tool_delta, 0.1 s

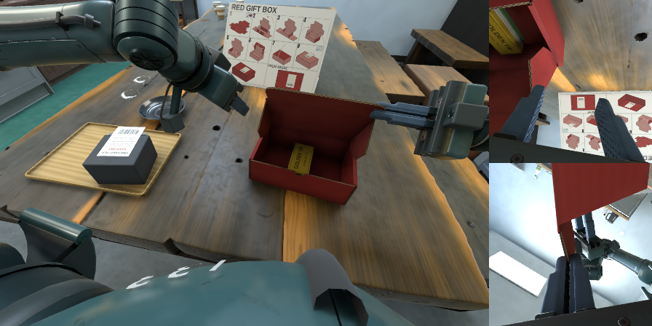R 231 189 299, -94 0 34, -25 69 -68, 2. L -27 215 373, 37 73 57, -75 -11 65, 54. Base. Head 18 47. Camera 417, 0 73 69, 100 0 0

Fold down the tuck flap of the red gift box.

R501513500500500470498 L492500500506506511504 B500500500
